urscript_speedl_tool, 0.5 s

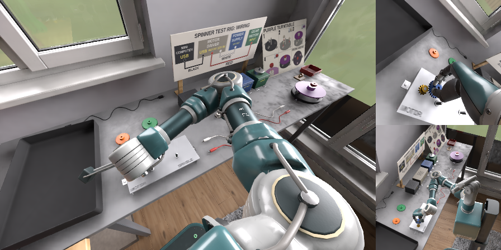R -179 482 235, -1 100 1, -43 -1 90, 8, tips 17 32 124, 22 51 123, 7 59 125, -10 43 56, -22 42 51. Base. Camera 554, 0 77 64, 100 0 0

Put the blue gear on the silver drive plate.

speedl(in_tool([-0.001, -0.001, 0.023, 0.00, 0.00, 0.00]), a=5)
rq_move(254)
set_thumb([0.004, -0.015, 0.004])
set_index([0.000, 0.000, 0.000])
set_middle([0.001, 0.014, 0.006])
set_ring([0.000, 0.000, 0.000])
set_little([0.000, 0.000, 0.000])
set_base([0.000, 0.000, 0.000])
